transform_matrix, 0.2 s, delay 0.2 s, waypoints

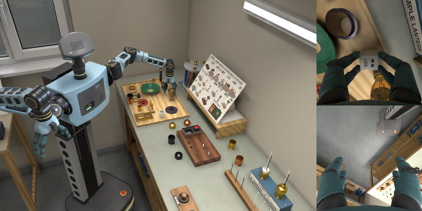R 270 -388 425, 0 0 -100, 0 100 0, 112, tips 19 -66 131, 19 66 131, -19 66 131, -19 -66 131. L 207 689 50, 0 0 -100, 95 32 0, 36, tips 19 26 131, 19 -27 131, -19 -27 131, -19 26 131. Base. Camera 1021 -824 1175, -41 69 -59, 86 52 0
right matrix: -1.000 -0.001 -0.001 0.270 -0.001 1.000 0.000 -0.388 0.001 0.000 -1.000 0.425; gripper: 0.112; thumb: 0.019 -0.066 0.131; index: 0.019 0.066 0.131; middle: -0.019 0.066 0.131; ring: -0.019 -0.066 0.131
left matrix: -0.318 0.948 0.001 0.207 0.948 0.318 -0.001 0.689 -0.001 0.001 -1.000 0.050; gripper: 0.036; thumb: 0.019 0.026 0.131; index: 0.019 -0.027 0.131; middle: -0.019 -0.027 0.131; ring: -0.019 0.026 0.131
base: 0.000 0.000 0.000

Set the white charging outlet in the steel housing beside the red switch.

right matrix: -1.000 -0.001 -0.001 0.271 -0.001 1.000 0.001 -0.389 0.001 0.001 -1.000 0.425
left matrix: -0.312 0.950 -0.005 0.207 0.950 0.312 0.004 0.689 0.006 -0.003 -1.000 0.055; gripper: 0.021; thumb: 0.019 0.012 0.126; index: 0.019 -0.003 0.123; middle: -0.019 -0.003 0.123; ring: -0.019 0.003 0.122
